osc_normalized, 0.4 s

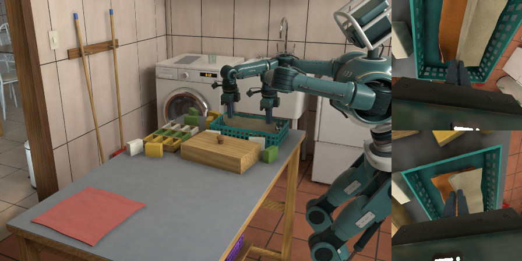R 582 -145 96, -4 -15 -99, -26 -95 16, 6. L 405 -96 95, -4 -15 -99, -25 -95 16, 4. Base. Camera 380 1639 693, 19 -92 -35, -98 -20 -1

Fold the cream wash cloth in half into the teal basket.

[0.029, 0.102, -0.095, -0.097, 0.027, -0.003, 0.87, 0.025, 0.100, -0.097, -0.093, 0.018, -0.001, 0.97, 0.000, 0.000, 0.000]
